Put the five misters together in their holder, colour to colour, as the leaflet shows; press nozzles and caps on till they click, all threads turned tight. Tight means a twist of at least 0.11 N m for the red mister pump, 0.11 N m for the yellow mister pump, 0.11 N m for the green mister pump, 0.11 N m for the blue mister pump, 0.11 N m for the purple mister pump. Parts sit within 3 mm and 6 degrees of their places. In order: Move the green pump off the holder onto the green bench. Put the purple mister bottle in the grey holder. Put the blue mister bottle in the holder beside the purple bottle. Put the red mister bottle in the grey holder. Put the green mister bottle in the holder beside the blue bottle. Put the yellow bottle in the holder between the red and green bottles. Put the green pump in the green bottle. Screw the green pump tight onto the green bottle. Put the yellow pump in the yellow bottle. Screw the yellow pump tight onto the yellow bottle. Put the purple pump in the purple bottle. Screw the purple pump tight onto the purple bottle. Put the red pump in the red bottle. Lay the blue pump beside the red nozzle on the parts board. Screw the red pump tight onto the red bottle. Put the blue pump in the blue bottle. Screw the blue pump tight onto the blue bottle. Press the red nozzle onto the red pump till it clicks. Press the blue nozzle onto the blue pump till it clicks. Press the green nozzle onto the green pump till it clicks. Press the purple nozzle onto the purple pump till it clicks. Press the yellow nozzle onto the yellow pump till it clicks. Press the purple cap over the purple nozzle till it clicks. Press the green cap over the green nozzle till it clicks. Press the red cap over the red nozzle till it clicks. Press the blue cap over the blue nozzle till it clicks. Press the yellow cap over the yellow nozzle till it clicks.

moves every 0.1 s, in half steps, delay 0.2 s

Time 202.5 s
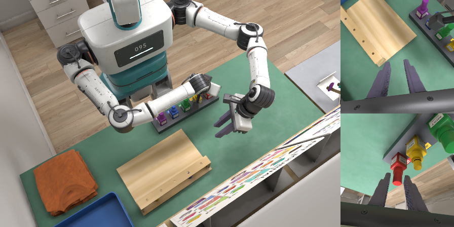C563 R537771423526583550412499547033e452720356 L538750358459591498497500600033e569703433

R500464500
R497454493495498497503
R485466458478488491500
R472486417459480484500
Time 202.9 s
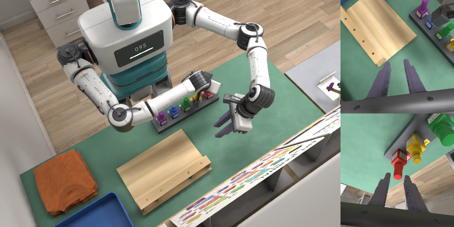C563 R537764422526584548411501546033e453716356 L538750358459591498497500600033e569703433

R463508397449474482500
R457524387446472483500
R456530383444470487500
R456530381439470488500
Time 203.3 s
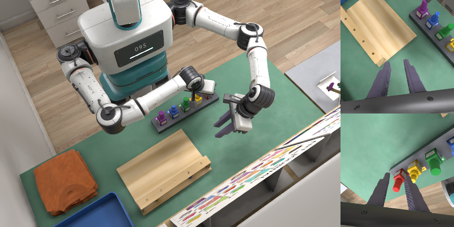C563 R529765401531593521406526524036e443706348 L538750358459591498497500600033e569703433

R456530381436468491500
R456528383437468498500
R454524382436470501500
R454522382436472501500e462472489
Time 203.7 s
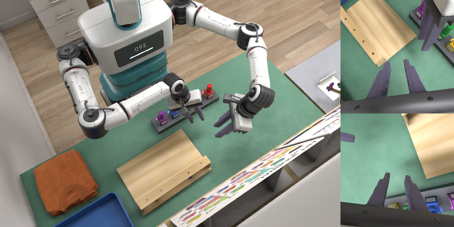C563 R519771374537592485408535485036e432700343 L538750358459591498497500600033e569703433

R454522382437474506500
R455522385440476509500
R466524398448480510500
R481524415457486508500e497506497
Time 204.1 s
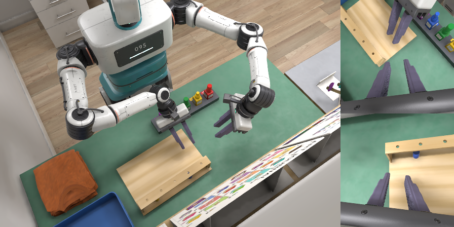C563 R509776348541578452413516453036e423697341 L538750358459591498497500600033e569703433

R494520445472492506500e510506502
R502514476487496503500
R502506492
R500502498498500500500
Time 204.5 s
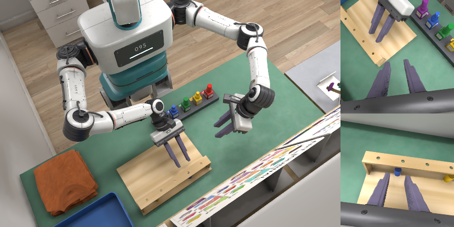C563 R507781335542567439417500444036e424698341 L538750358459591498497500600033e569703433

hold
hold
hold
hold
hold
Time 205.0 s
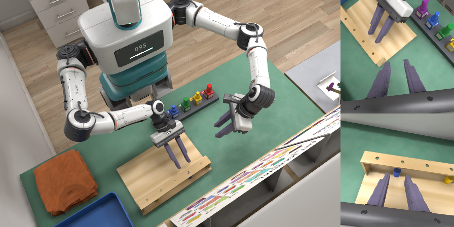C563 R507781335542567438417500444036e424698341 L538750358459591498497500600033e569703433

R501500502
hold
R500500500
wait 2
R503504495
R507512489
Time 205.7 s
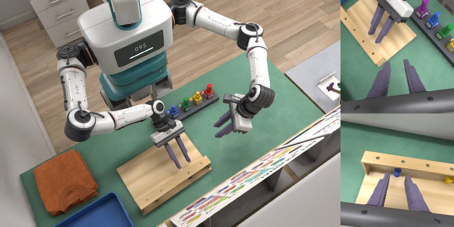C563 R507781335542567438417500444036e424698341 L538750358459591498497500600033e569703433

R513522480
R517530471500502500500
R519534470
R519532472
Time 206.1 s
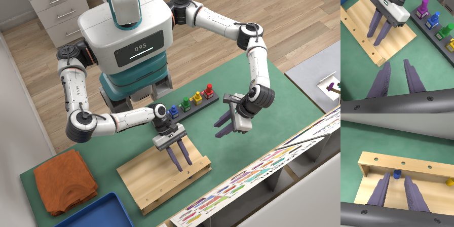C563 R510785330541567438417500445036e425702341 L538750358460591498497500600033e569703433

R513522478e508510502
R507514487500500500464
R506506493
hold
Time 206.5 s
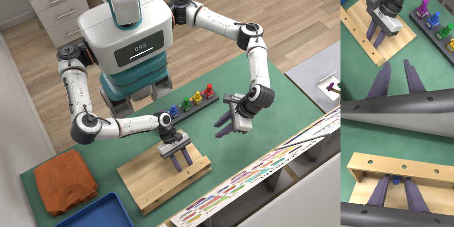C563 R513791326541567438417500445036e427705341 L538750358460591498497500600033e569702433

hold
hold
hold
R498498501
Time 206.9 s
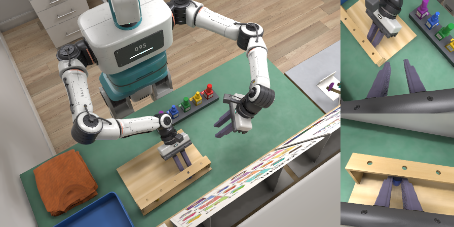C563 R513791325541567438417500445020e428705341 L538750358459591498497500600033e569702433

R494494509
R487490520
R478482532
R471474547501496502500e486476497
R468468566507478512500e478454499
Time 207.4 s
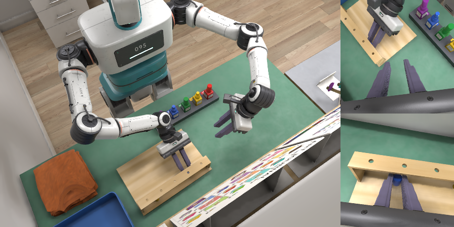C563 R511790328541567438417500445020e426704341 L538750358459591498497500600033e569703433

R470464583511458521500e461432499
R476458601515436524500e440422500
R479454614517420523500e429418506
R480450619517412514500e423420513
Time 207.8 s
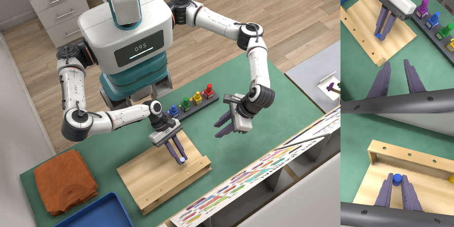C563 R504782345547575452432496427020e417691340 L538750358459591498497500600033e569703433

R480448619515410506500e428426520
R481450608511416496500e437438522
R481454598509426488500e460436532
R484458587508436483500e481434537
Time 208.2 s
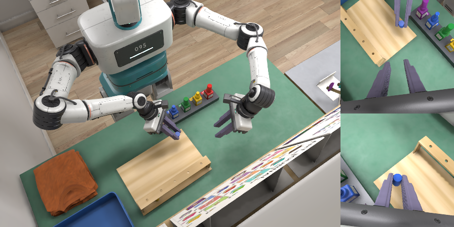C563 R500771370557582495491501400020e402675344 L538750358459591498497500600033e569703433

R490466576507446481500e480478514
R496472571505452479500e462548477
R498480563503460480500e458586459
R504496542502472484500e485570470
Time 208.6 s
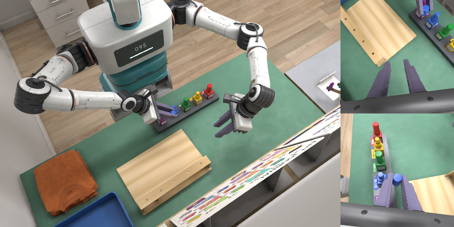C563 R496763389562574527536503407020e396672346 L538750358459591498497500600033e569703433

R511508523502484490500
R508506510
R501500502500498498500
hold
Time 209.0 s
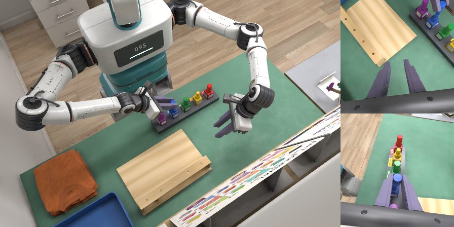C563 R497762397562567539553501415020e395682342 L538750358459591498497500600033e569703433

R500500500
R500504500
R500514500e505506497
R498520501e505514495
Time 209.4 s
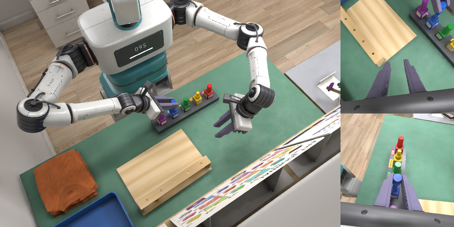C563 R497762397563567540553500415020e394683342 L538750358459591498497500600033e569703433

R498516501e501516494
R498512500e499516496
R500510500e499516496
R500510500e499516496
